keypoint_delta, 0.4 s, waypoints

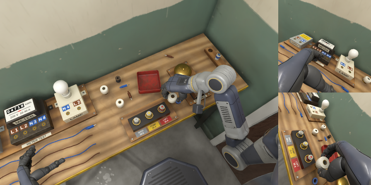R 117 706 314, -1 100 0, -91 -1 42, 31, tips 15 25 124, 24 70 125, 6 71 125, -10 43 56, -22 42 51. L -336 683 90, 28 58 77, 94 0 -34, 96, tips 15 12 123, 21 -106 124, 4 -106 125, -13 -107 122, -28 -104 102. Base. Camera 854, -2 90 43, 100 2 0

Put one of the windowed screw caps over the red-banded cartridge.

R464524485488499513511500486t502520494i499489497m500491497r500500500l501500500 L500500500 B500500500
